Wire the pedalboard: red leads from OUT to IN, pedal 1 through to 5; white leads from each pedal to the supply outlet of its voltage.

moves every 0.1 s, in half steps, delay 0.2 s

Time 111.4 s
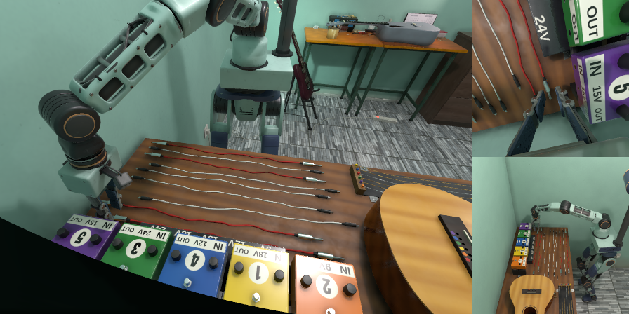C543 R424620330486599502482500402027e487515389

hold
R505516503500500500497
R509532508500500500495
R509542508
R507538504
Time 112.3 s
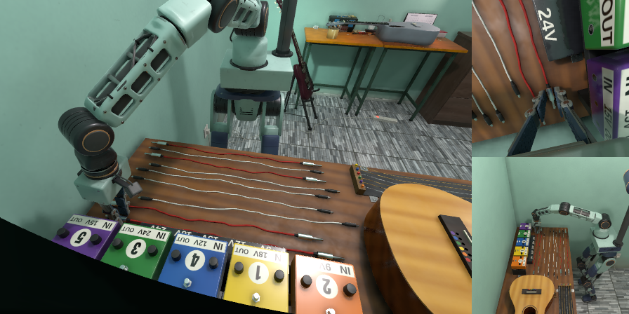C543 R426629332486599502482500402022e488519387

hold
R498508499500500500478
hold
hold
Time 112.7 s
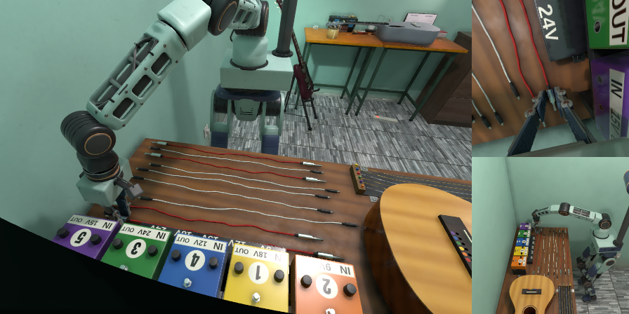C543 R426630332487599503482500402022e487520387

hold
hold
hold
hold
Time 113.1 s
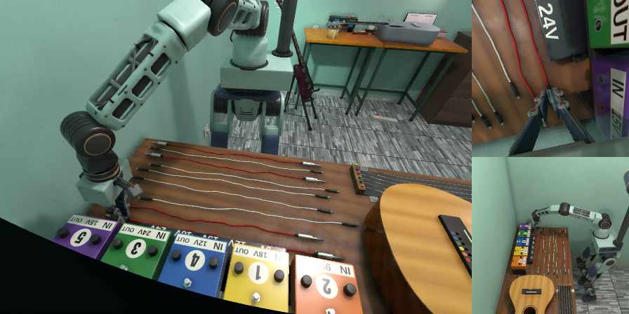C543 R426631332487599503482500402012e487520387

hold
R503484499500496500500
R507458504500488500500
R510438514499472502500
R513434523500458500500e518426524
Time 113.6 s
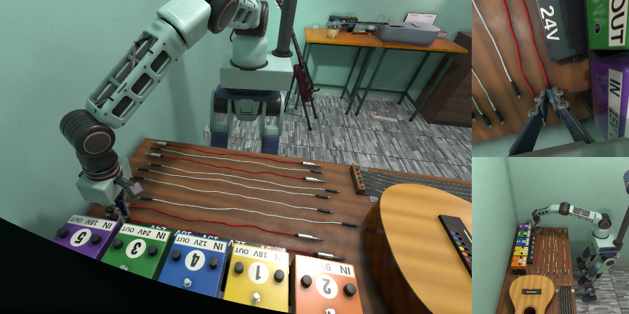C543 R426628332486599502485500401012e487519387

R514438526503448499500
R513444528503446499500
R518448524500448500500
R527448520500446500500
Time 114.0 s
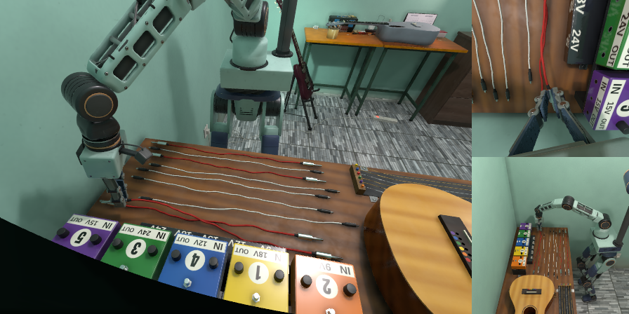C543 R429615337486599497518500402012e491503393

R547454512503446499500
R567462503503446499500
R589478489503452499500
R608488478500458500500
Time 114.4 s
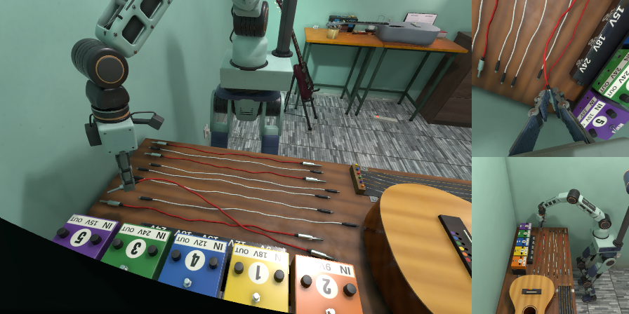C543 R437604340488599492556500417012e492488402

R614498472500464500500
R615500470501466498500
R615502470501468498500
R615500470500468500500
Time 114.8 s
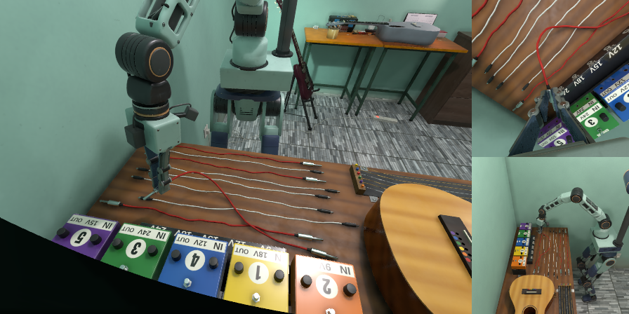C543 R461602336491599489579500439012e500481406

R615500470500466500500
R615500470501466498500
R616502469499466497500
R609506469498468499500
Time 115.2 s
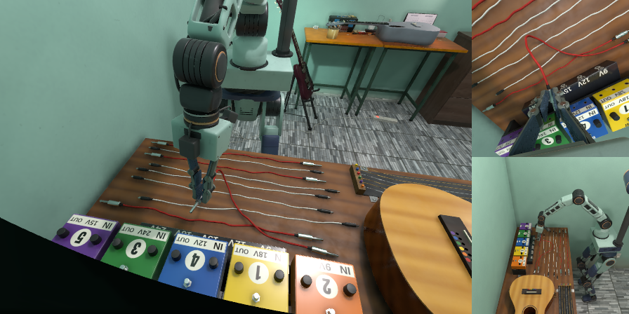C543 R486602329494599487592500461012e510480406

R583522468500476500500
R552538467500484500500
R523536472498492499500
R503522481
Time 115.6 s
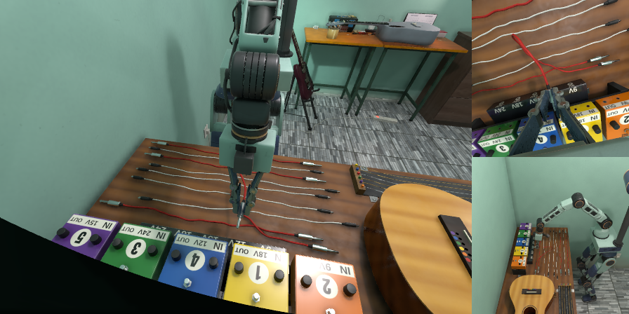C543 R507605323497599487598500481012e517483403

R496510488
R497504491
hold
hold
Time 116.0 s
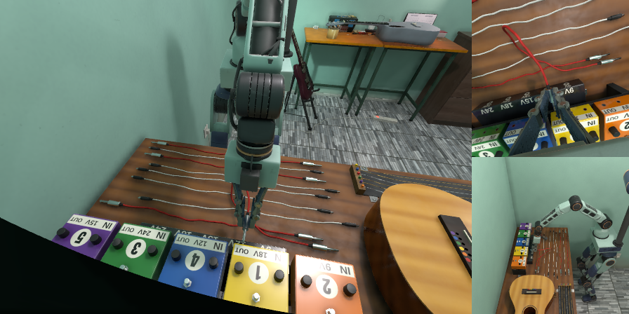C543 R509610318498599486599500484012e517488399

hold
hold
hold
R499498490
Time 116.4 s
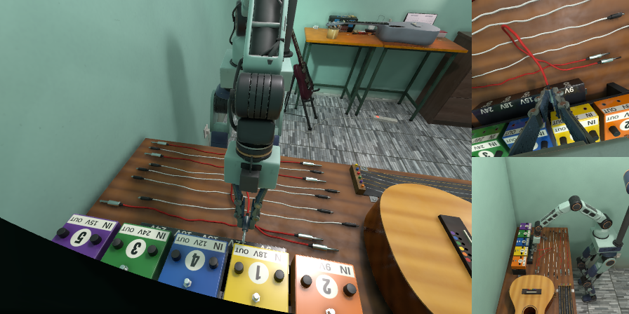C543 R509610318498599486599500483012e517488399

R499498483502502501500
R499498480
R499498480
R495498478
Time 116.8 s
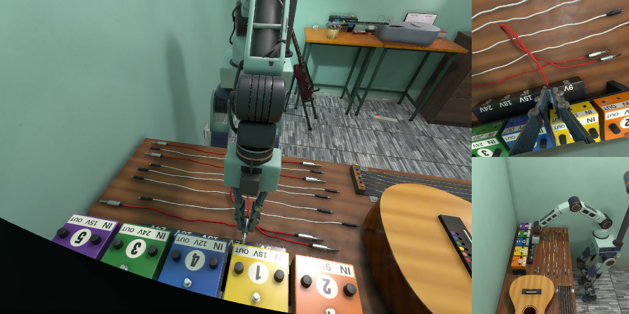C543 R508609316497599487598500483012e517490397

R494500477498500499500
R495500475
R495500475
R494500472
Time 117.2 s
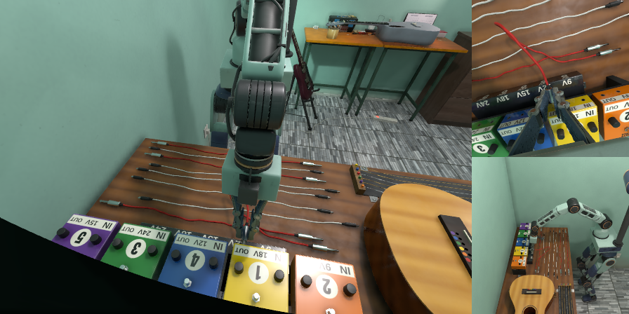C543 R508609311498599487598500483012e517493395

R494498470
R495500468
R495500471
hold
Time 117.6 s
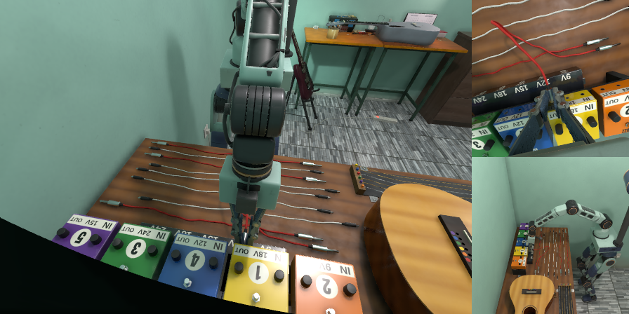C543 R507609307498599488598500483012e516497393

hold
R499500490
R501500503
R501500506
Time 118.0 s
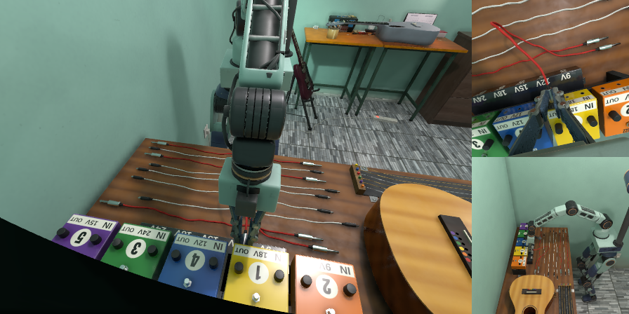C543 R507609307498599489598500483012e516499392

hold
hold
R501498503500500500510
R501498503500500500508
hold
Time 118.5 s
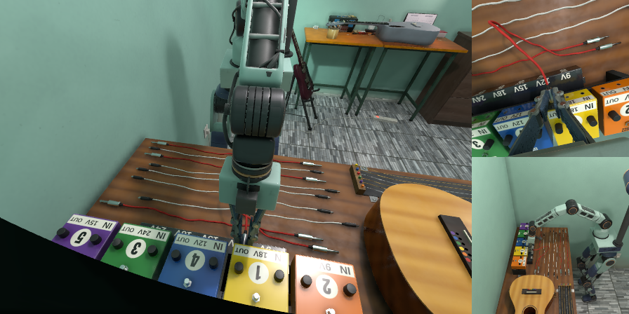C543 R507609307498599486598500483012e516497393

R502500501
R501498503
R499478504
R503458507500498500500
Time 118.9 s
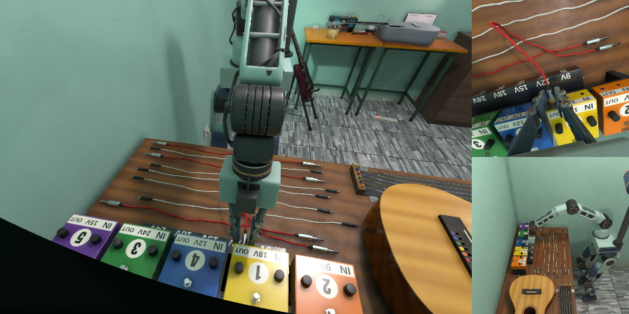C543 R507609308498599486598500483021e516496393

R516448508500486500500
R531448508502470501500
R542470509502458501500
R549492506500450500503
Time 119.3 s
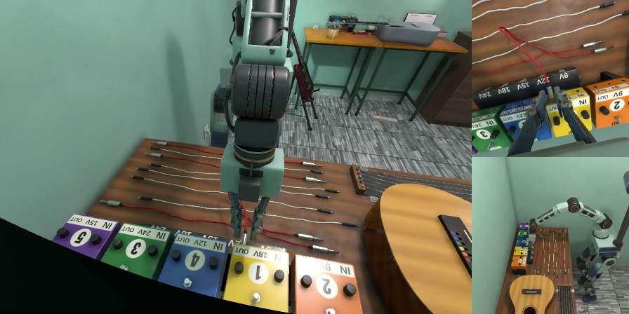C543 R509601309499599486599500487021e516491396

R550502504500448500500
R552502505500446500500
R553504506500446500500
R554504505500446500500
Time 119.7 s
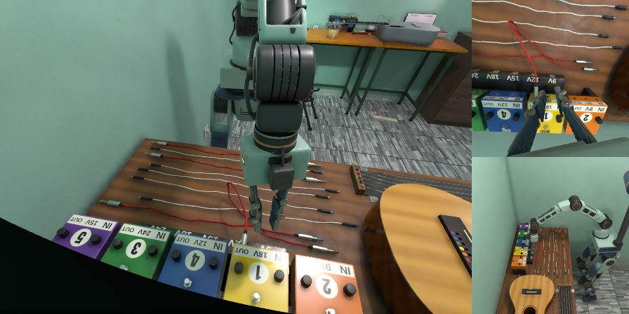C543 R519598310503599486597500523024e516489398

R553504503502446501500
R552502505502446501500
R552502505500448500500
R552504505501446498503
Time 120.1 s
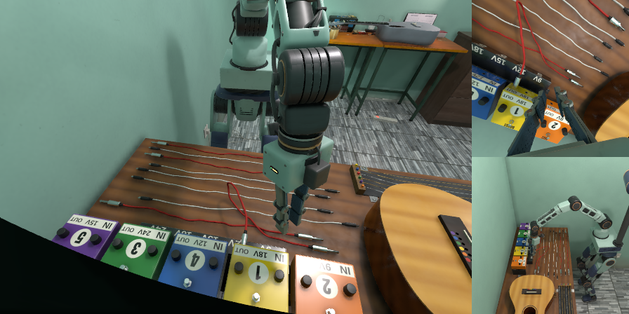C543 R530598312508599489580500560024e516490397

R554510505501446498500
R551518502500450500500
R551542502500456500500
R542564501500464500500
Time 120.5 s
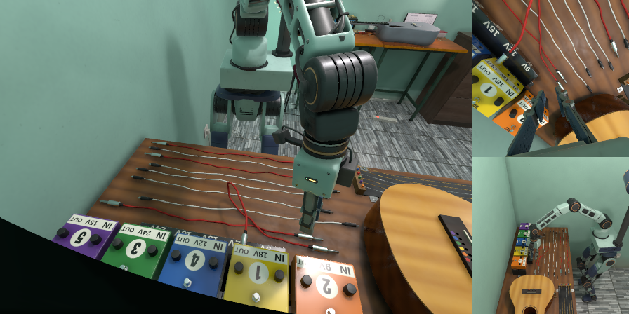C543 R542599313512599494549500587027e516493395

R529578500500478500500
R516574498
R508554498
R506534499498502499500
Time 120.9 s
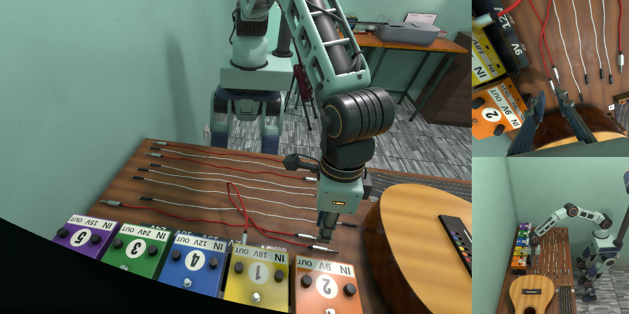C543 R551612313513599497524499597027e519502390

R503518499
R500510500
hold
hold
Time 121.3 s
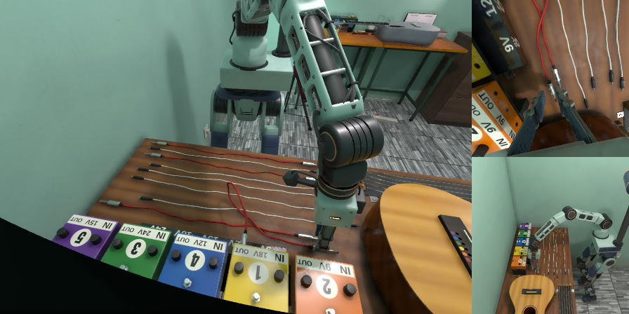C543 R552620313513599497524500597027e520507388

R500500500
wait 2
R503514499500496500497
R504530498500492500500
R506540499500492500500
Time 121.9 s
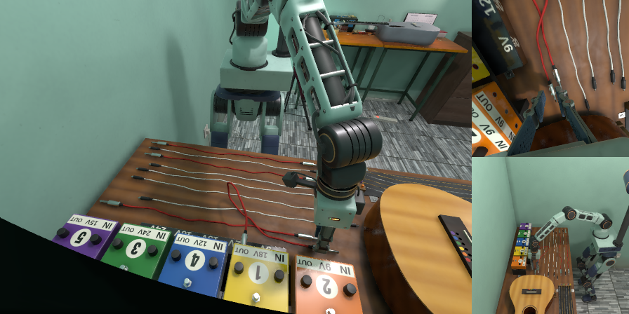C543 R552621313513599497524500597027e520508388

R507536497500494500500
R506528499
R503520499
R500512500
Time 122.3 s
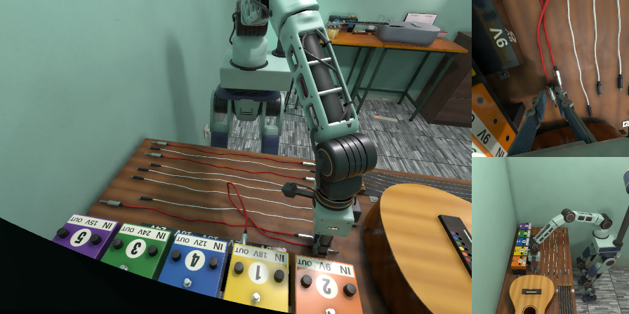C543 R553628312514599498519500598024e520513385

R500508500498500499490
R500510500500500500476
hold
hold
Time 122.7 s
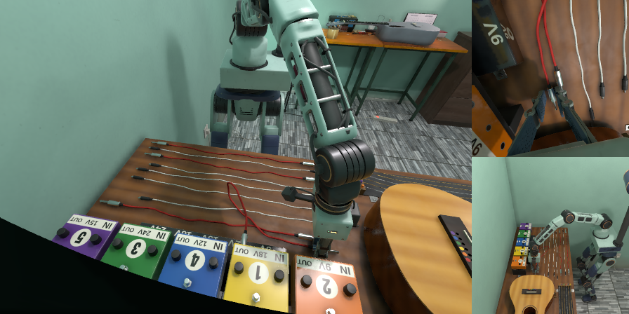C543 R554630312514599498519500598023e520515385

R499508497
hold
hold
hold
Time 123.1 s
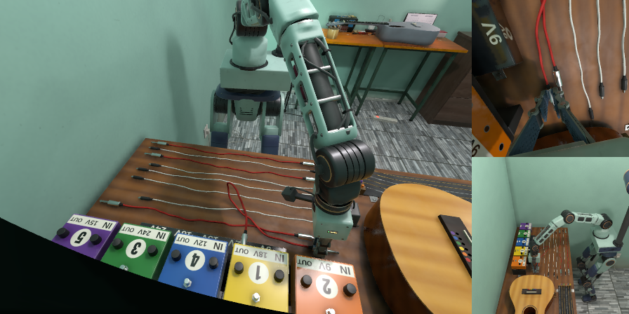C543 R554630313514599498519499598012e521515385

R496480499498504499500
R492454504498514499500
R494434513500532500500e511434527
R496430521502548501500
R497434522502556501500
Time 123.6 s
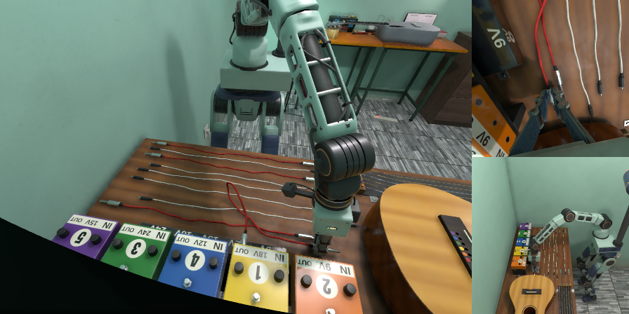C543 R553626313514599496524500597012e520510386

R497444522500558500500
R501450517500560500500
R502456511503558499500
R504464505503558499500
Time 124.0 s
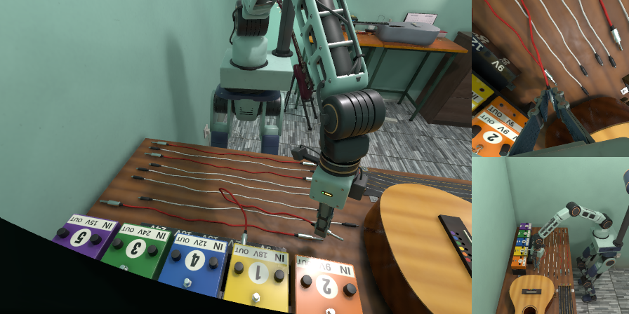C543 R552612318511599491560500580012e524495395

R506472502500556500500
R509480497500558500500
R511486490500560500500
R512494486500558500500
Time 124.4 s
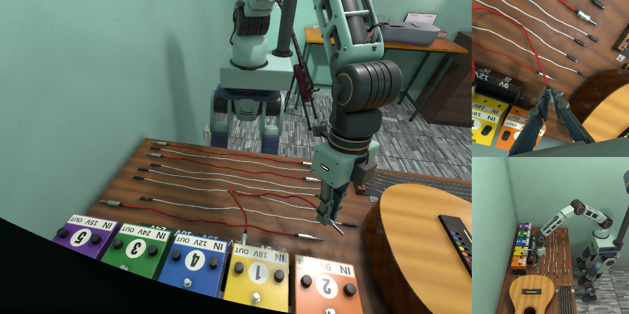C543 R553604319507599488588500547012e531488400

R514502483500556500500
R512518474500552500500
R508534469500544500500
R504536472498526499500
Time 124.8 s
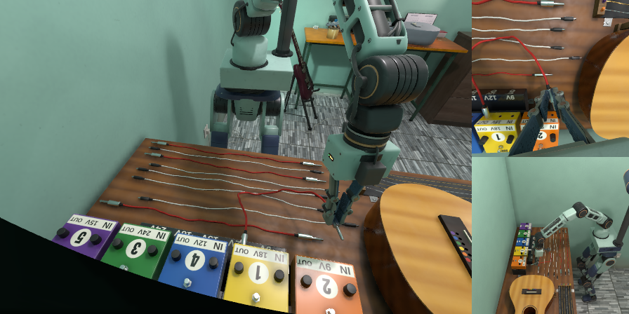C543 R555602316501599487600500504012e539491401

R498526477
R495514485
R497504491
hold
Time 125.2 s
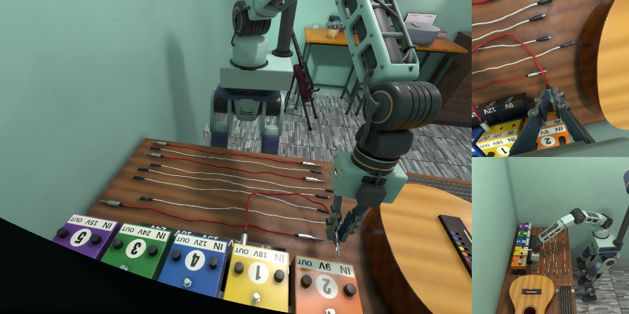C543 R556609310498599487598500483012e543500397

hold
R500500500
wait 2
R498500492
R495498485
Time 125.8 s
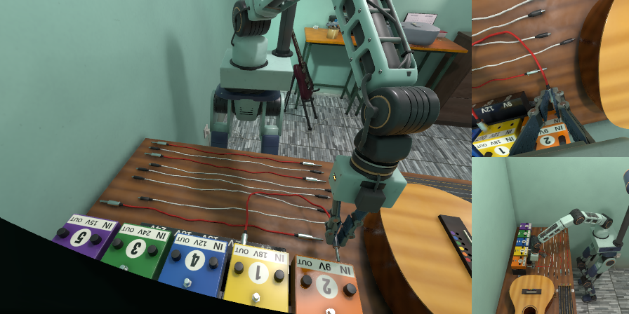C543 R556609309498599486599500483012e542501396

R495498482
R498500482
R497502479
R496500476
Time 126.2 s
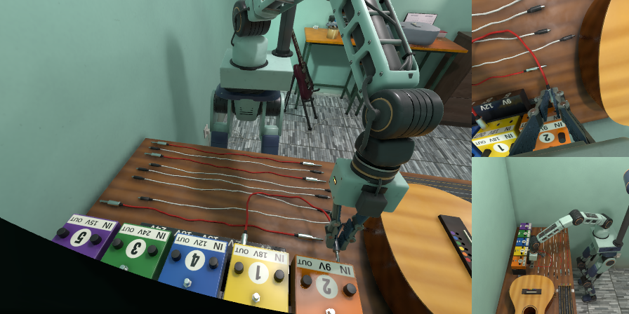C543 R555609306498599486599500483012e542503394

R496498476
R498498475
R497498472
R496498469497500501500
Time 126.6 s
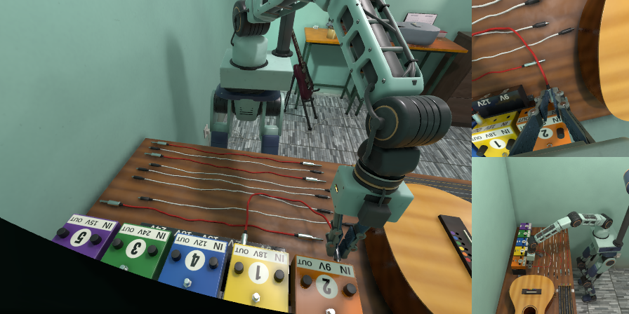C543 R554609302498599487598500483012e540508391

R496498469
R496498473
R496498476
hold
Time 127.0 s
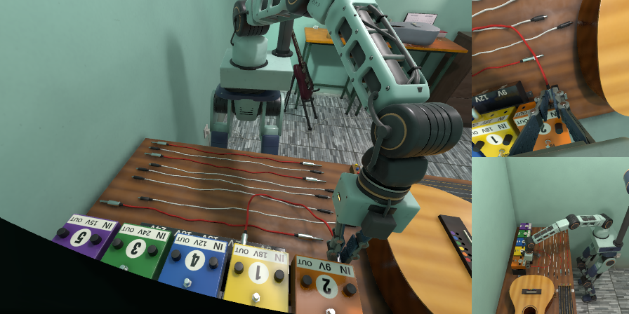C543 R554609298497599488598501482012e539514389

hold
R500500493
R502500504
R501500506
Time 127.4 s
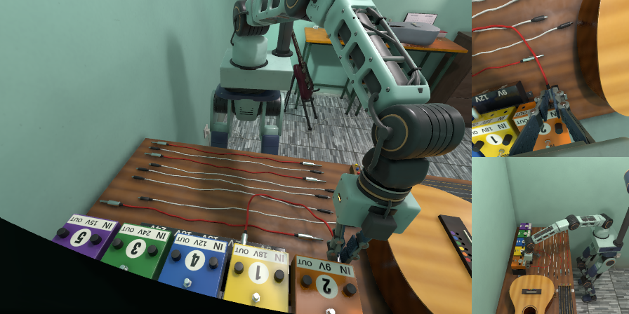C543 R554609298497599489598501482012e539516388

R501500506500500500510
R502500504500500500508
hold
hold
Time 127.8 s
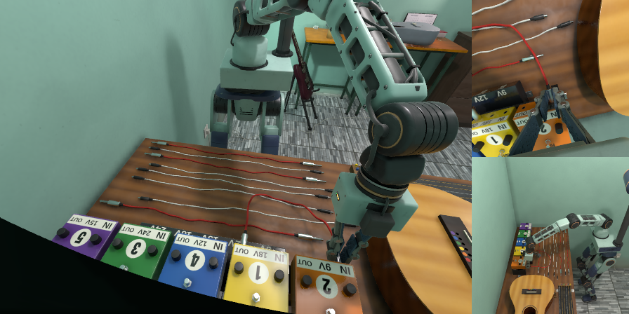C543 R554609299498599487598500483016e540512390

R499496502
R499476504
R496454507500502500500
R470444516500510500500
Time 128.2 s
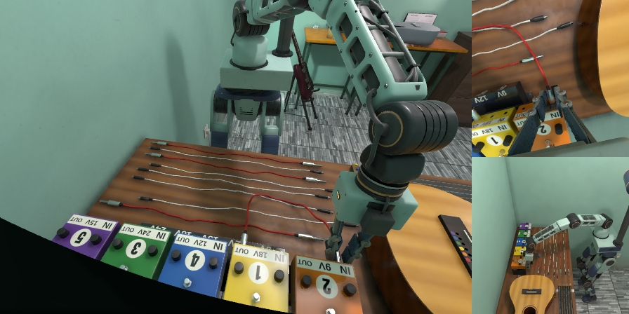C543 R554609299498599487598500483021e540511390

R439450527500520500500
R409470533500530500500
R389490535500538500500
R380502536502540501500
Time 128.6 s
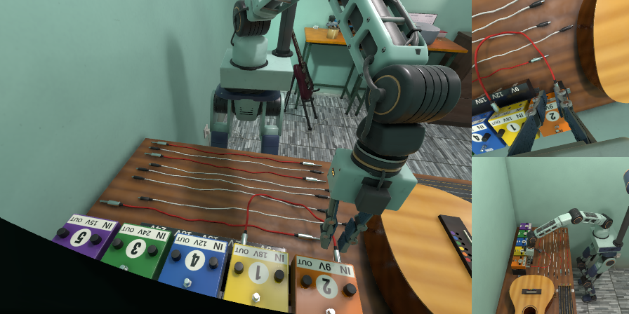C543 R547599303497599486597500475021e538500394

R379504538502540501503
R379502538500540500500
R380500536500540500500
R380502536502540501500e471488505
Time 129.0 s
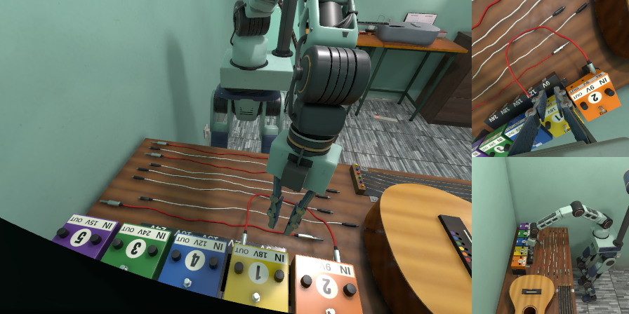C543 R522598311493599488585500448021e530491398

R378502540502540501500e470494502
R379502538500540500500
R379502538500542500500
R380502536502540501500
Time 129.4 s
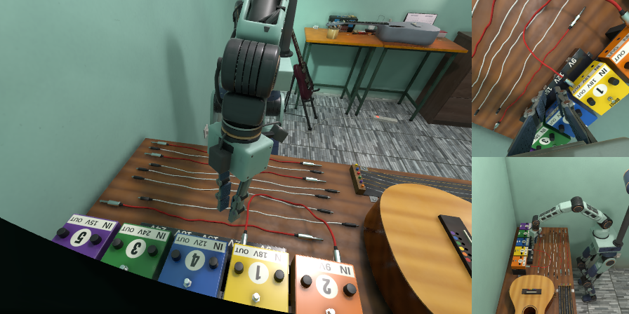C543 R495598319490599491565500424024e523487400

R379502538502540501500
R379502538500540500500
R379502538500540500500
R379502538500540500500
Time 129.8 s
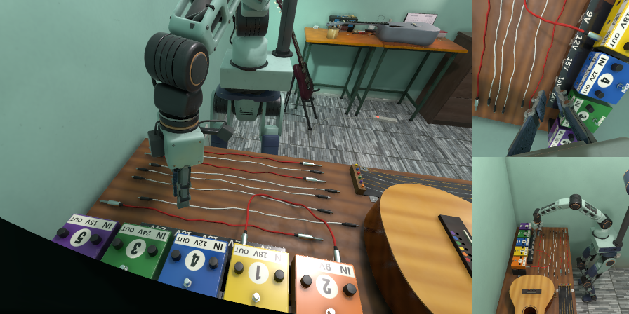C543 R469598327487599495539500408024e513487399

R377502539501540503503
R381502539499540502500
R382506537500540500500
R400530532500532500500
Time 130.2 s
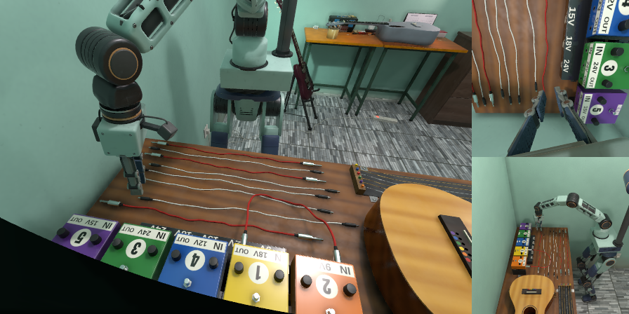C543 R442599335486599499509500400024e501491398

R419556526499524502500
R451574513499514502500
R476580504
R492564502
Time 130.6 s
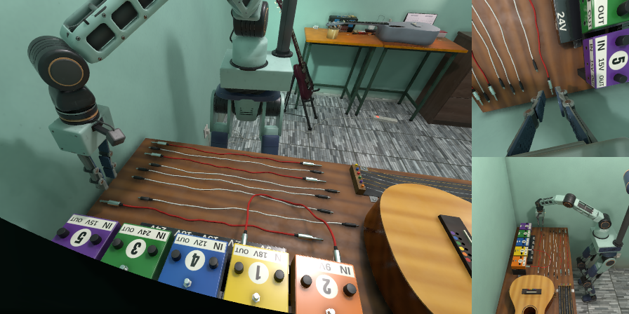C543 R420605343487599502483500401027e488500395

R494544501
R498520499
R500510500
R500504500
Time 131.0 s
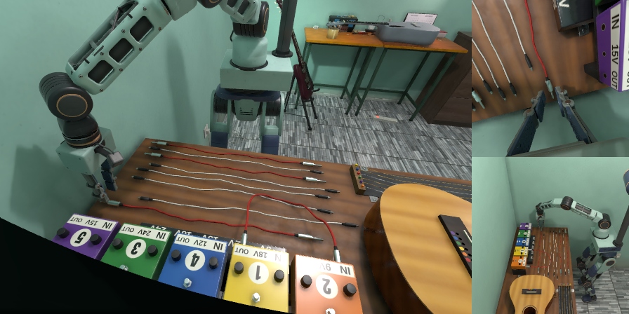C543 R416619343487599503481500402027e484508392

hold
hold
R504514501500500500497
R507530500500500500495
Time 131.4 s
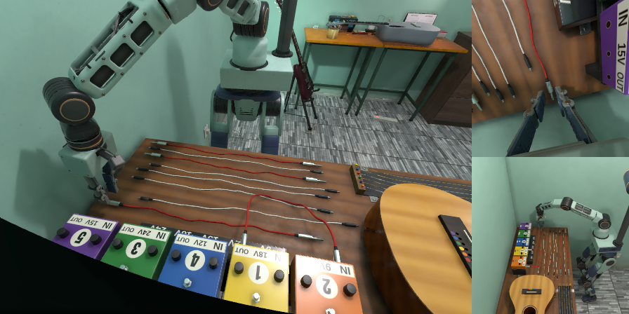C543 R416621343486599502482500402027e483509392

R506538502
R503536502
R500528500
R500522500500498500500
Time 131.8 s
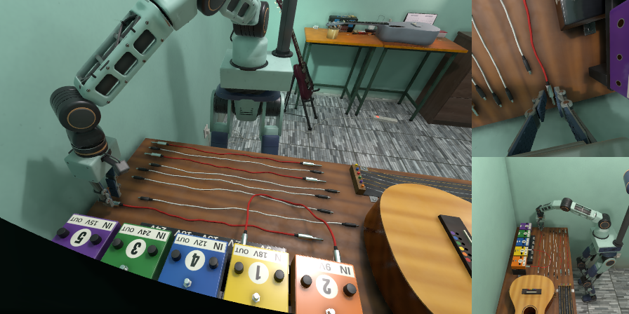C543 R417626343486599503482500402022e483512391

R500512500
R500504500500500500478
hold
R498504499
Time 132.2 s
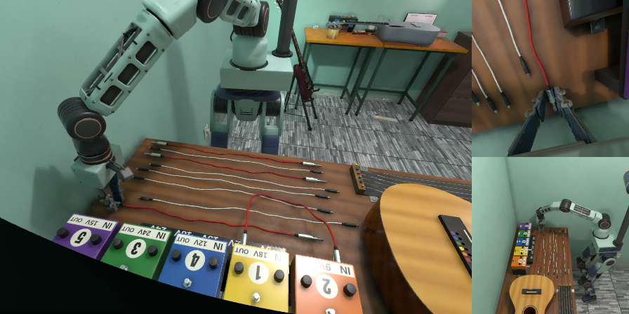C543 R417630344486599503482500402022e483514390

hold
hold
R500502500
R500498500
